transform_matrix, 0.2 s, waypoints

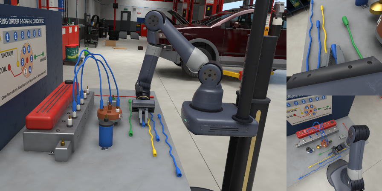R 371 70 835, -1 82 -57, 100 1 0, 14. Base. Camera 456 1227 1293, -6 -96 -27, -100 5 6
matrix: -0.006 1.000 -0.013 0.371 0.572 0.014 0.820 0.070 0.820 -0.003 -0.572 0.835; gripper: 0.014
base: 0.000 0.000 0.000

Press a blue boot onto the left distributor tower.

matrix: -0.006 1.000 -0.014 0.371 0.573 0.015 0.819 0.071 0.820 -0.003 -0.573 0.837; gripper: 0.000
